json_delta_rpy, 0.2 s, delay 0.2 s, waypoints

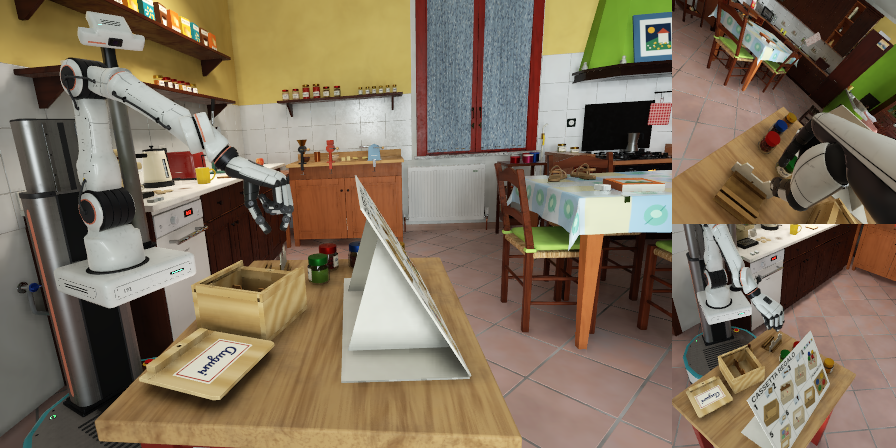R 571 148 902, 9 5 -100, 78 62 10, 8, tips 21 45 176, 22 88 178, 8 62 105, -14 57 94, -30 55 84. Base. Camera 1223 -592 1122, -52 82 -23, 85 52 -6

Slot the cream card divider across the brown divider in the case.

{"arm": {"position": {"x": -14.9, "y": 43.6, "z": -15.0}, "rotation": {"roll": 0.3, "pitch": -0.6, "yaw": -9.9}, "thumb": {"thumb_x": 0.0, "thumb_y": 0.7, "thumb_z": 0.0}, "index": {"index_x": 0.5, "index_y": 0.1, "index_z": 0.0}, "middle": {"middle_x": -1.2, "middle_y": 0.0, "middle_z": 0.1}, "ring": {"ring_x": 0.0, "ring_y": 0.1, "ring_z": 0.0}, "little": {"little_x": 0.4, "little_y": -0.1, "little_z": 0.0}}}
